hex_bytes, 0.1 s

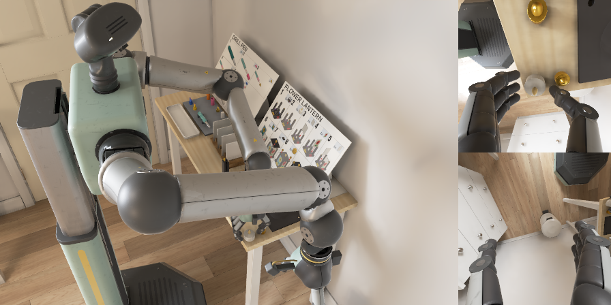R 165 855 491, 0 100 0, -24 0 97, 126, tips 0 -75 145, 23 74 147, 0 74 147, -23 74 147. L 67 1177 907, -5 100 -1, 99 5 14, 48, tips 0 34 145, 23 -32 146, 0 -32 146, -23 -32 146. Base. Camera 1209, 0 67 74, 100 0 0

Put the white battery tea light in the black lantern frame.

800800800800800800000800800800800800800800800800800800800803801816800800800A7D80086180D8007D180D8007D280D8007D180D800800800
